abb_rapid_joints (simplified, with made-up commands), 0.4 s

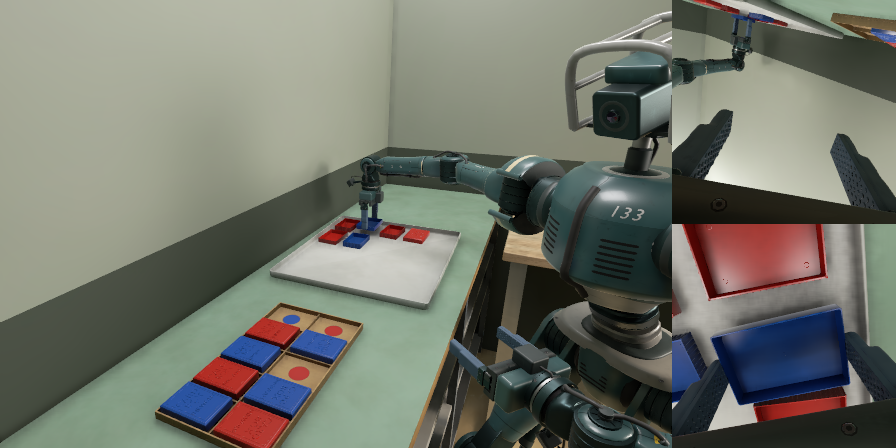R joints 95 102 -101 45 -87 85 -10, 155 -797 42, 0 0 -100, -72 -69 0, 98. L joints 46 57 -65 115 -23 37 -93, 381 44 139, 0 -100 -1, 100 0 0, 85. Torso joints 367. Base. Camera 817 484 549, -36 -87 -34, -92 38 0
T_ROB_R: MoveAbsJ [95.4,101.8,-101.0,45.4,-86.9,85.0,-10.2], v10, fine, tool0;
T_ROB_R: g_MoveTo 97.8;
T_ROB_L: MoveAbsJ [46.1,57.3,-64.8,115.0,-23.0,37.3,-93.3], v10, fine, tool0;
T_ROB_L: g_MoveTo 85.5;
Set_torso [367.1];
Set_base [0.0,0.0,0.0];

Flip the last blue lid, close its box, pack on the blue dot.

T_ROB_R: MoveAbsJ [97.7,107.4,-84.5,63.9,-98.0,100.7,-4.3], v300, fine, tool0;
T_ROB_R: g_MoveTo 86.8;
Set_base [0.1,0.1,0.0];
